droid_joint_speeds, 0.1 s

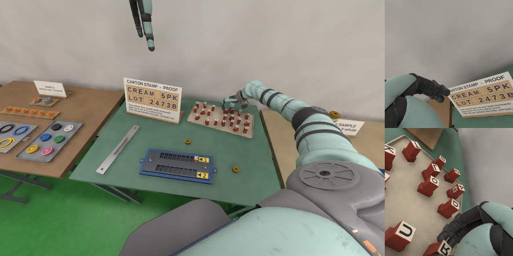R joints 44 65 -45 57 122 -57 -33, 558 -467 37, 0 0 -100, 85 53 0, 14, tips 13 26 104, 20 52 105, 6 52 105. L joints 143 31 -96 77 -101 93 -134, 462 -74 471, 0 0 -100, -100 0 0, 81, tips 13 10 103, 20 -89 104, 5 -89 105. Torso joints 297. Base. Head -23 47. Camera 104 -34 571, 58 -26 -77, -39 -92 3

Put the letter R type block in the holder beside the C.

[0.05, 0.20, 0.00, 0.25, 0.00, -0.09, 0.25, 1.00, 0.000, 0.000, 0.000, -0.002, -0.010, -0.002, 0.000, 0.000, 0.000, 0.00, 0.01, 0.00, 0.01, 0.00, 0.00, 0.01, 0.00, 0.000, 0.000, 0.000, 0.000, 0.000, 0.000, 0.000, 0.000, 0.000, 0.000, 0.000, 0.000, 0.00, 0.00, 0.00]
